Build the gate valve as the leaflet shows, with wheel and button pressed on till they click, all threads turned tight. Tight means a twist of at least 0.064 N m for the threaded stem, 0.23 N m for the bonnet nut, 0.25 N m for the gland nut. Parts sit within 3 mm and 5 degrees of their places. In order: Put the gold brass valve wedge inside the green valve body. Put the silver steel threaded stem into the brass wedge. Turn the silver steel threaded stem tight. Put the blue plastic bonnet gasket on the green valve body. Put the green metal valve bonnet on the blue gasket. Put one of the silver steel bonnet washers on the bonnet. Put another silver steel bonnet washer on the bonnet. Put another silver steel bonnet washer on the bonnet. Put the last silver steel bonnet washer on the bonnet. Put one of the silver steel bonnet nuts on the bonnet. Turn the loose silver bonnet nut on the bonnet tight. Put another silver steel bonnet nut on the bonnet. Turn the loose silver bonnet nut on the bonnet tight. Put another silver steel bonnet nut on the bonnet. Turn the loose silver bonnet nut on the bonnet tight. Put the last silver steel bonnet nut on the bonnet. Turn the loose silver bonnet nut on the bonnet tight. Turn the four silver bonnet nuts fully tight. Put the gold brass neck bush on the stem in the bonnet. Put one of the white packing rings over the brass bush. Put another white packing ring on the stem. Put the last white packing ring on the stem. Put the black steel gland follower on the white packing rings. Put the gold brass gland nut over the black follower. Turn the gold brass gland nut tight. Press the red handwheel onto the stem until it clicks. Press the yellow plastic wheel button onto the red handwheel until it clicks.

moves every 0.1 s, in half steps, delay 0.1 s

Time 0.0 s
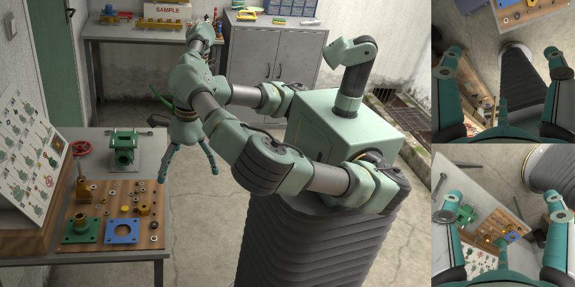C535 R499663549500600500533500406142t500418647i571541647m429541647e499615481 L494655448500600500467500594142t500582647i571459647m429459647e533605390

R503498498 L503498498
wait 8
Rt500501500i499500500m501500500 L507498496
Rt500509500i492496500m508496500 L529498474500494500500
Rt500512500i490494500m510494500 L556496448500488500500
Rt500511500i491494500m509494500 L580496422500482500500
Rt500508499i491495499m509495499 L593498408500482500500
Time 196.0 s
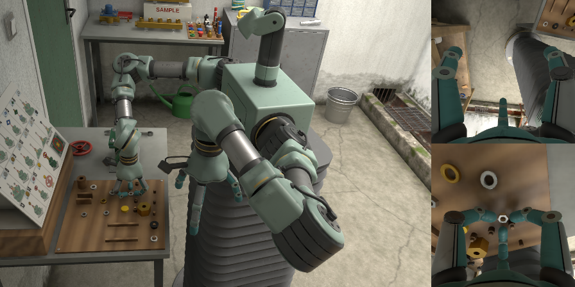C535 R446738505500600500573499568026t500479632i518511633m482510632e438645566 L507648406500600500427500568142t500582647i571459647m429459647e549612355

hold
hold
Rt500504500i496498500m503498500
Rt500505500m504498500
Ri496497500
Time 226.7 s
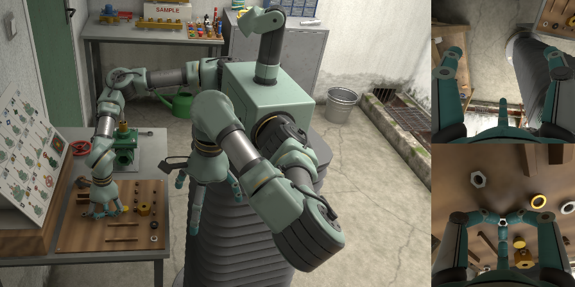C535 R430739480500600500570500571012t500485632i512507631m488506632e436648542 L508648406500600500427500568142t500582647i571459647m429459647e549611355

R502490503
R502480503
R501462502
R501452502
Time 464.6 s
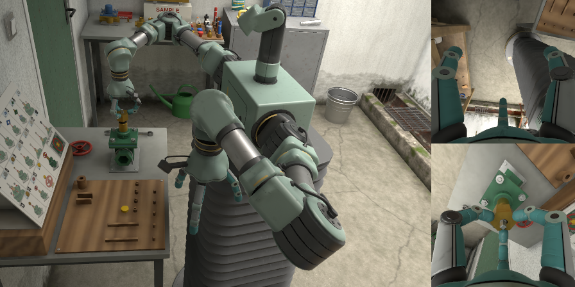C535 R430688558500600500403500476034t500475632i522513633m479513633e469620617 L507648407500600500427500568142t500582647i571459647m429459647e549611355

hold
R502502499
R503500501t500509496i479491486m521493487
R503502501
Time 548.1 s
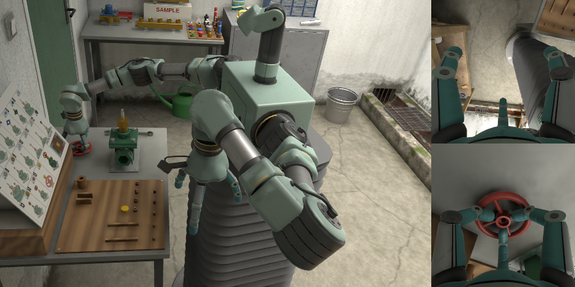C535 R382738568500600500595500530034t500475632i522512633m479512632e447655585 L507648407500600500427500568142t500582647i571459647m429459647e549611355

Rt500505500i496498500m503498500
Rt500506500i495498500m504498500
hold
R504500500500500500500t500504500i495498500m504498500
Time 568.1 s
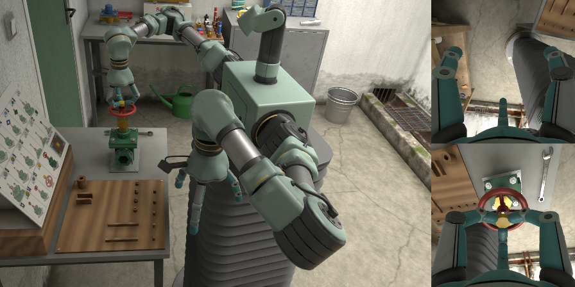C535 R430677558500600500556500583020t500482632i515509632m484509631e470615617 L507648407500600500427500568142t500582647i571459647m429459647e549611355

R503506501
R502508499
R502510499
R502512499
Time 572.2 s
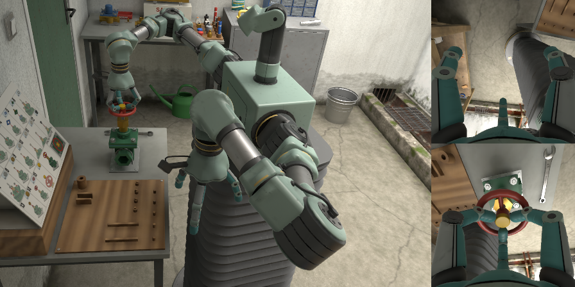C535 R431681558500600500556500583030t500476632i520511632m480511632e470616617 L507648407500600500427500568142t500582647i571459647m429459647e549611355

hold
hold
R503486501t500495500i505503500m495503500
R504460500t500492506i512507510m488507510
R516434500t500486512i514508513m486508513
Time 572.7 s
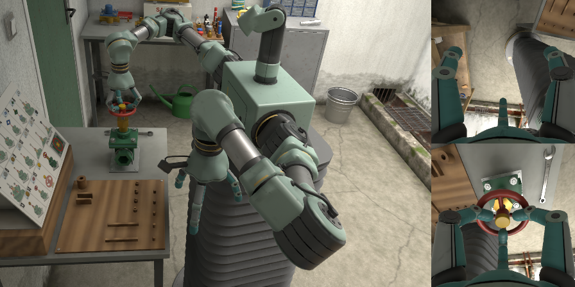C535 R431680559500600500556500583040t500471632i524514633m476514632e470616617 L507648407500600500427500568142t500582647i571459647m429459647e549611355

R539424503t500487512
R561430507i505503505
R571446508
R569460509t500499501
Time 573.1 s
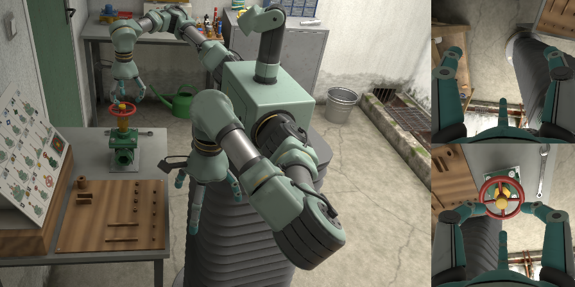C535 R438667559499600500556501583070t500457645i537521645m463521645e475613620 L507648407500600500427500568142t500582647i571459647m429459647e549611355

R559472508
R544480505
R524488502
R512494500
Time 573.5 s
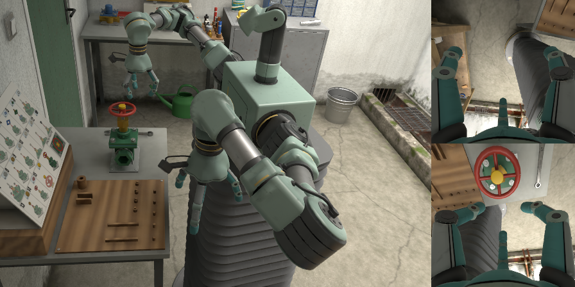C535 R447663560499600500556501583070t500457646i537521645m463521645e479614623 L508648407500600500427500568142t500582647i571459647m429459647e549611355

hold
hold
hold
hold
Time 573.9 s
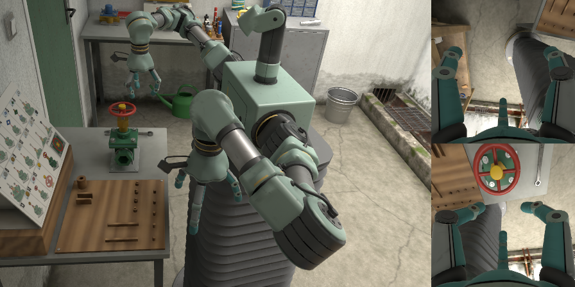C535 R448663560500600500556500583070t500457646i537521645m463521645e479614623 L507648407500600500427500568142t500582647i571459647m429459647e549611355

hold
hold
hold
hold
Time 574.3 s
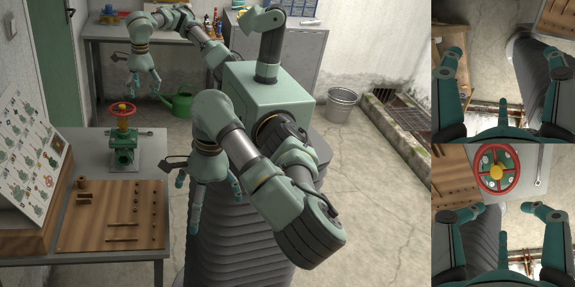C535 R448663560500600500556500583070t500457646i537521645m463521645e479614623 L507648407500600500427500568142t500582647i571459647m429459647e549611355

done
